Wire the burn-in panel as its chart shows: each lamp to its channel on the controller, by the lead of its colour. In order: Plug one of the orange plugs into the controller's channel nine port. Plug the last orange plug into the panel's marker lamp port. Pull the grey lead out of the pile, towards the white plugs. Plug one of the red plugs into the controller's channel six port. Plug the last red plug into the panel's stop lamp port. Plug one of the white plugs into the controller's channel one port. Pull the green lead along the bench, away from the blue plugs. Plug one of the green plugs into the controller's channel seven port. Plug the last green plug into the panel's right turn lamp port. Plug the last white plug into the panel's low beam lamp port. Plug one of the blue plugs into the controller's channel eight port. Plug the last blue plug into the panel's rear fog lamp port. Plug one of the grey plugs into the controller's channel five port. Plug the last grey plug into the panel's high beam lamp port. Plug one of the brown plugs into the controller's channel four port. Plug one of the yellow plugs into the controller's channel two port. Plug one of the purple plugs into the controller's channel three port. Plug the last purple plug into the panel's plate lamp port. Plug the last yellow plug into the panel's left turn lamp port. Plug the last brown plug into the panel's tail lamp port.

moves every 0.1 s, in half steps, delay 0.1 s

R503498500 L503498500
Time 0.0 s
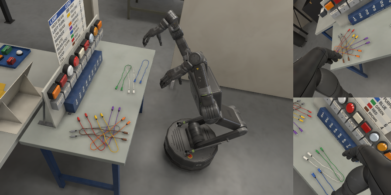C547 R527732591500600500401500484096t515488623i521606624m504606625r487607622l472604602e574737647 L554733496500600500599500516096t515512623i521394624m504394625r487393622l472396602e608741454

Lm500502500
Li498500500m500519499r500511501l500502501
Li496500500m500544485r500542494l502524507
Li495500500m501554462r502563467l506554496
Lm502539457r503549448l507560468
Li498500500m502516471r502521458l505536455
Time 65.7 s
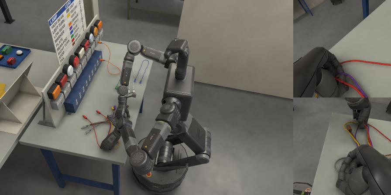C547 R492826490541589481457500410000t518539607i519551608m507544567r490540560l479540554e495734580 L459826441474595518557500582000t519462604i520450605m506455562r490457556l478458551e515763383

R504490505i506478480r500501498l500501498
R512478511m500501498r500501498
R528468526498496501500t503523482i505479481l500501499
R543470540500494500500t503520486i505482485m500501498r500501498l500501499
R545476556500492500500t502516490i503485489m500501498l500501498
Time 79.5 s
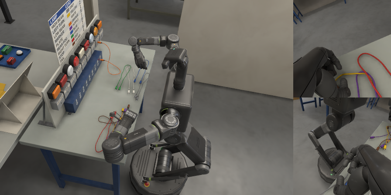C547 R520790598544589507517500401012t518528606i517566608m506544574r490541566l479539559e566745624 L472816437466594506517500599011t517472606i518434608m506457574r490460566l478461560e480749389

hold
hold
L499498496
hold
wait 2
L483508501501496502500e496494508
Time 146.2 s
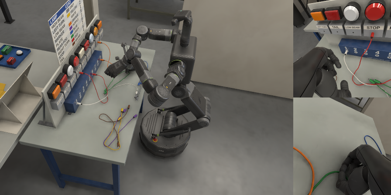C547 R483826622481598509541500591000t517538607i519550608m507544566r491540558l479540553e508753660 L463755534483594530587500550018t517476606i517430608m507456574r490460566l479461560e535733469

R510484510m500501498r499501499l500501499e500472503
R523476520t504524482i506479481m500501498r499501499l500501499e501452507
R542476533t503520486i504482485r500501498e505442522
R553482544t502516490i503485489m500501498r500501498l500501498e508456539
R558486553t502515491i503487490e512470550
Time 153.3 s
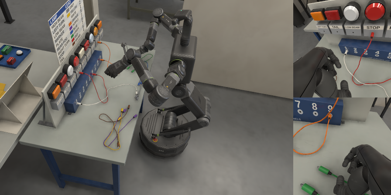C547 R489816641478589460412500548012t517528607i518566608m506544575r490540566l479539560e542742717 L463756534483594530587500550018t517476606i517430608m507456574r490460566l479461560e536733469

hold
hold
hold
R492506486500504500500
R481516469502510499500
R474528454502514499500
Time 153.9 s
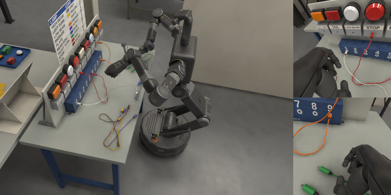C547 R488817640477589460413500550012t517528607i518566608m506544575r490540566l479539560e541743717 L464755534483594530587500550018t517476606i517430608m507456574r490460566l479461560e536732469

R472536453500516500500
R482538468500512500500
R493532488e476524473
R500518500e491508492
hold
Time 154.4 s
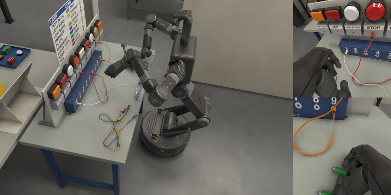C547 R483826632475589463418500558011t518528606i518566608m506544575r490540566l479539560e528750705 L463756534483594530587500550018t517476606i517430608m507456574r490460566l479461560e535733469

hold
hold
Rt499499500
hold
hold
Rt500504500i500495500
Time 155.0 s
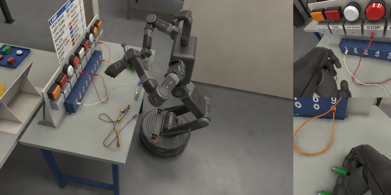C547 R483826632475589463418500558012t518528606i518566607m506544575r490540566l479539560e528750705 L463755534483594530587500550018t517476606i517430608m507456574r490460566l479461560e535733469

hold
hold
Rt500502500i501495500
hold
Rt499502500i500496500
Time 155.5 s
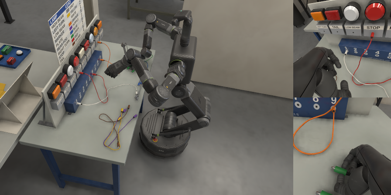C547 R483826632475589463418500558004t518532606i518560607m506544575r490540566l479539560e528750705 L463755534483594530587500550018t517476606i517430608m507456574r490460566l479461560e535733469

Rt500501499i500498499
Rt501509496i502491495m500500497r500501498l500500498
Rt502516491i503485490r500500497l501500497
Rt501514493i502487492m500500497r500500497
Rt501508496i501492496m500500497r500500497l501501497
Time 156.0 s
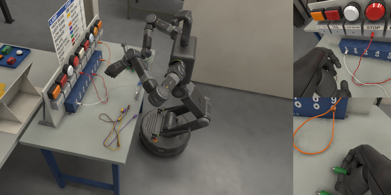C547 R483826632475590463418500558001t518534605i520557607m506544572r490540564l479539557e528750705 L463755534483594530587500550018t517476606i517430608m507456574r490460566l479461560e535733469

Rt500506497i499494497m500500497r500500497
Rt501506497m500500497r500500497l500500498
Rm500500497r500500497l500500498
hold
R501498502m500500497r500501497l500501498
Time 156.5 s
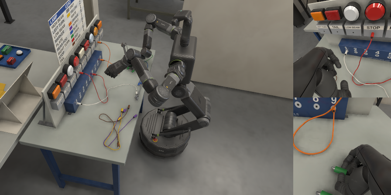C547 R483826632475589463418500557001t518535605i518558607m506544567r490540559l479540554e528750705 L463755534483594530587500550018t517476606i517430608m507456574r490460566l479461560e535733469

R501488502
R501472502498502501500m500500497l500501498
R501446502497508500500m500501498r499501499
R501424502496514495500
R500402500491524489500
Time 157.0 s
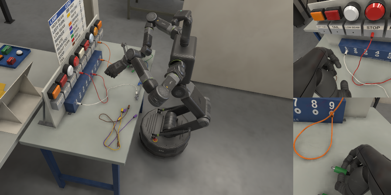C547 R483819632474589463420501560002t518535605i518558607m506544563r490542557l478541551e528747706 L463755534483594530587500550018t517476606i517430608m507456574r490460566l479461560e535733469

R500390500489534486500t501509496i502490495r500502499e504428492
R493388495485540484500t501511495i503488494e499430483 Le500500500
R482394484482542484500t501513494i503486493e493440472
R458424464479544483500t501516492i500484491
R433462446479546486500t503518490i498484489
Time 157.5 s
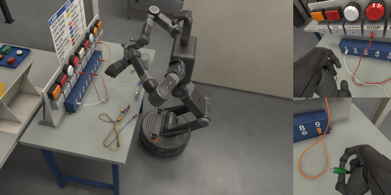C547 R480792629472587460444519581001t517534606i521557607m506545563r490543556l478541551e529731703 L463755534483594530587500550018t517476606i517430608m507456574r490460566l479461560e535733469

R419504437477548488500t504519488i503482487
R419534437477548490500
R421550440475546494500i503482488
R422552444475546497500
R420556449476544499500
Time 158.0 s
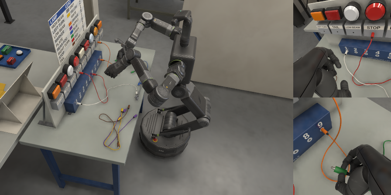C547 R459797613463582456484541590001t517535606i519557607m506545563r490543556l478541551e515736683 L463756534483594530587500550018t517476606i517430608m507456574r490460566l479461560e535733469

R418560453477542500500
R423560464478538502500
R430556479483532504500
R443546492490520503500
R458534503495510504500
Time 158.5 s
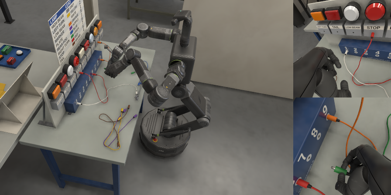C547 R439812604449574457513556582001t518535606i519557607m506545563r490543556l478541551e509750665 L463756534483594530587500550018t517476606i517430608m507456574r490460566l479461560e535733469

R478516508
Rt502519489
Rt502515493i503485492m500501499r500500499l500501499
Rt501510496i502489495m500501498
R501498502i502490495m500500499
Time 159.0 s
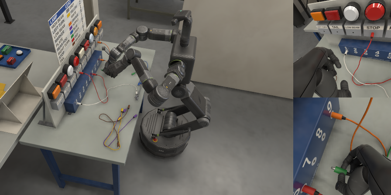C547 R435815604447573458514557581001t517535606i518557608m506545562r490543555l478542550e508754661 L463755534483594530587500550018t517476606i517430608m507456574r490460566l479461560e535733469

hold
Rm500500501
hold
hold
hold
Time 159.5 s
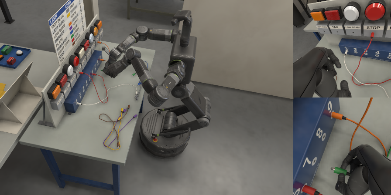C547 R435815604447573458514557581002t517534606i519557608m506545562r490543555l478542550e508754661 L463755534483594530587500550018t517476606i517430608m507456574r490460566l479461560e535733469

hold
hold
R481498505498498491500
R462498510497498484500e499520457
R456498512496498485500
